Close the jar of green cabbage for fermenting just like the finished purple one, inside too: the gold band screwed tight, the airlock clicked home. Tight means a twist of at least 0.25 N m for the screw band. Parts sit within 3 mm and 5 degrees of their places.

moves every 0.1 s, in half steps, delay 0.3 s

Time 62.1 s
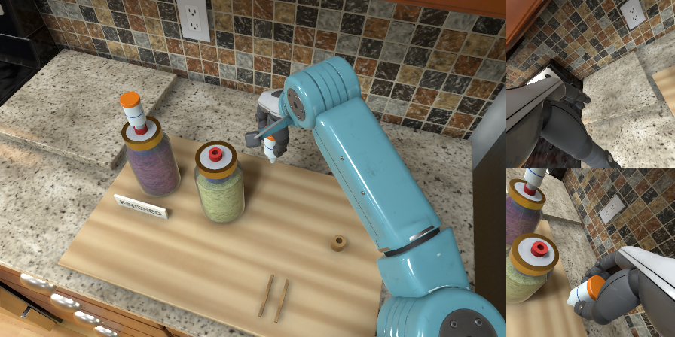C553 R507621356501600500469500595023t515527624i525566625m507565625e545598273 L385595350500600500508500400096t515512623i521394624m504394625e328566286

R444482493499492501500t503530488i497484495m499485494
R468510495
R487514498501498501500
hold
hold
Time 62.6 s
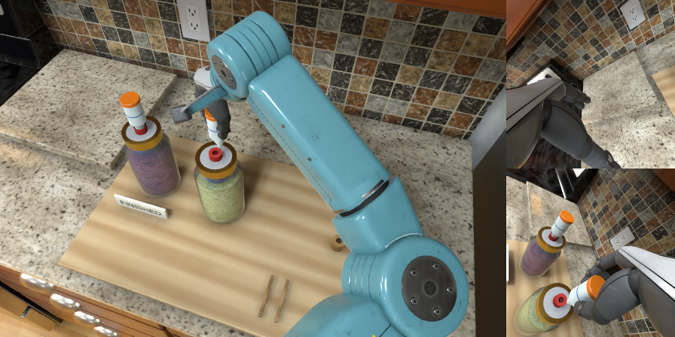C553 R485609354501600500459500591023t516527624i525566625m507565625e538593283 L384595350500600500508500400096t515512623i521394624m504394625e328566286

hold
hold
R501502501
R501506501
R501508501
R500510500
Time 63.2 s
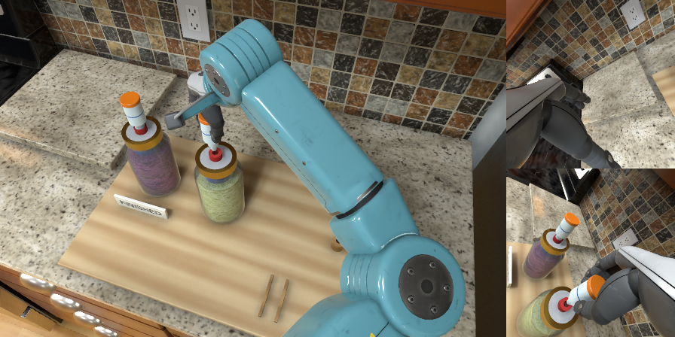C553 R484611354500600500458500591023t516528624i525566625m506565625e538594283 L384595350500600500508500400096t515512623i521394624m504394625e328566285

R500510500
R501512499
R501512499
R500512500
R499512501
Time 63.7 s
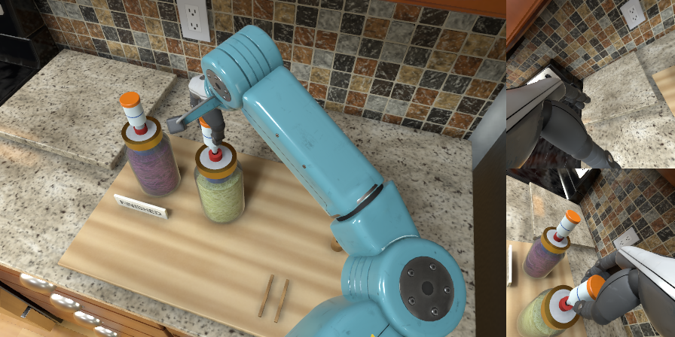C553 R484613354500600501458499591023t516528624i525566625m506565625e538595283 L384595350500600500508500400096t515512623i521394624m504394625e328566286

R500512500
R500512500
R500512500
R500514500
R501518501t503533487i496481494m499483493
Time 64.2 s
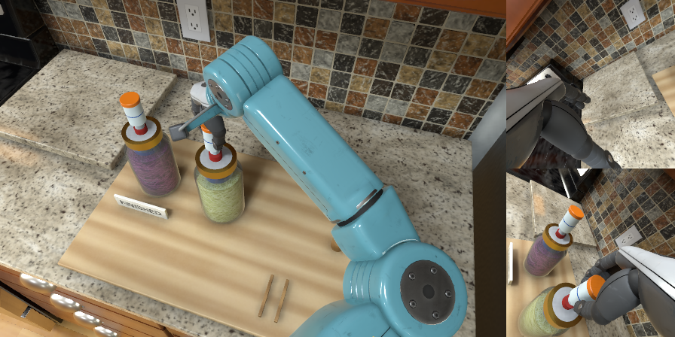C553 R484616354500600500458500591023t516528624i525566625m506565625e539596282 L384595350500600500508500400096t515512623i521394624m504394625e328566286

R501522501t504537484i496479493m499481492
R501526501t504538482i497478492m499480491
R501530501
R501502504500500500500t505539482i497480493
R503502503497500500500
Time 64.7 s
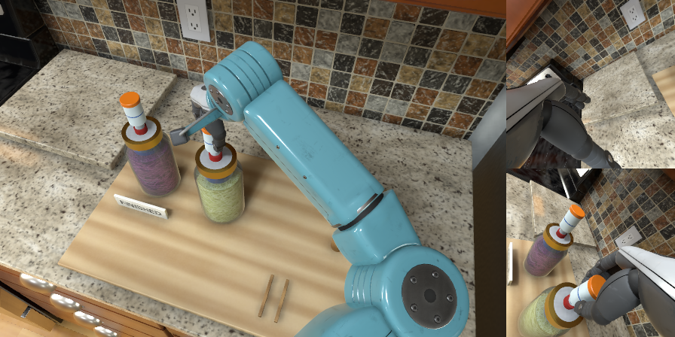C553 R484617354499600502458498591023t515528624i523566625m505565625e539597281 L384595350500600500508500400096t515512623i521394624m504394625e328566286

hold
hold
R501504501
hold
hold
